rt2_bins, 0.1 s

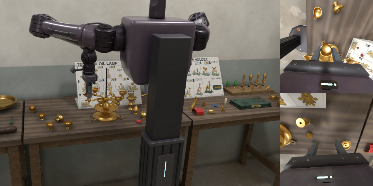R 426 -157 921, 0 0 -100, 10 -99 0, 56. L 376 236 947, 1 1 -100, 100 6 1, 38. Base. Camera -1132 511 1536, 87 -34 -35, -34 -94 6

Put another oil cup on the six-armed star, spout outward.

0 128 128 128 128 128 128 125 131 123 129 129 128 114 185 128 128 128
